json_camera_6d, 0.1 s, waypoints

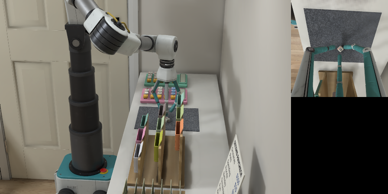R 88 59 1820, 0 91 42, 84 22 -49, 34, tips 0 -23 200, 20 11 199, -20 12 200. Base. Camera 853, 0 -91 -41
{"arm": {"position": [0.088, 0.059, 1.820], "rotation": [0.537, -0.353, 0.766, 0.844, 0.221, -0.489], "gripper": 0.034, "thumb": [0.000, -0.023, 0.200], "index": [0.020, 0.011, 0.199], "middle": [-0.020, 0.012, 0.200]}, "base": [0.000, 0.000, 0.000]}

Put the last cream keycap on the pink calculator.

{"arm": {"position": [0.090, 0.075, 1.816], "rotation": [0.558, -0.342, 0.757, 0.830, 0.226, -0.509], "gripper": 0.034, "thumb": [0.000, -0.023, 0.200], "index": [0.020, 0.011, 0.199], "middle": [-0.020, 0.013, 0.200]}, "base": [0.000, 0.000, 0.000]}
